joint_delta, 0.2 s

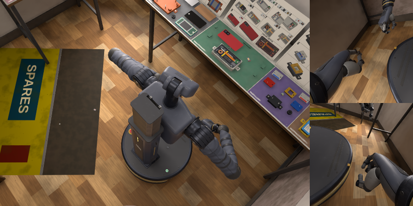R joints 13 51 -57 103 82 -46 -39, 291 -140 347, -32 12 -94, 34 94 1, 10, tips 17 29 106, 18 64 108, 7 43 75, -10 40 66, -21 39 60. L joints 4 70 -59 135 14 -36 45, 285 167 441, -4 -14 -99, -80 60 -5, 0, tips 32 -78 94, 29 -110 121, 5 -40 64, -10 -38 58, -22 -38 55. Torso joints 363. Base. Camera -400 -314 2164, 29 27 -92, 74 -67 4

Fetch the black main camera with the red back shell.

R500500500499501499499501t500500500i500501500m500500500r499500500l501500500 L566591516528651520474500t501500500i499500500m500500500r500500500l500500500 B500500500
